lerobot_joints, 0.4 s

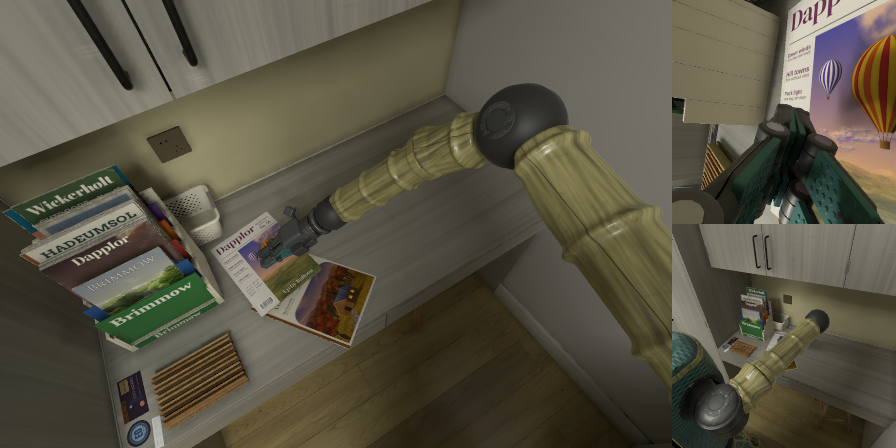R joints 98 13 31 77 57 -32 130, 868 75 68, 17 84 -52, -8 -51 -85, 0. Torso joints 723. Base. Camera 340 66 909, 52 -20 -83, -46 -89 -7
{"j1.pos": 98.0, "j2.pos": 12.7, "j3.pos": 31.1, "j4.pos": 76.7, "j5.pos": 56.6, "j6.pos": -31.7, "j7.pos": 129.8, "grip.pos": 0, "t1.pos": 722.8, "forward.pos": 0.0, "left.pos": 0.0, "turn_left.pos": 0.0}

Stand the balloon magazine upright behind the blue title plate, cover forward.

{"j1.pos": 95.9, "j2.pos": 11.7, "j3.pos": 30.0, "j4.pos": 74.8, "j5.pos": 56.3, "j6.pos": -32.3, "j7.pos": 130.6, "grip.pos": 0, "t1.pos": 722.9, "forward.pos": 0.0, "left.pos": 0.0, "turn_left.pos": 0.0}
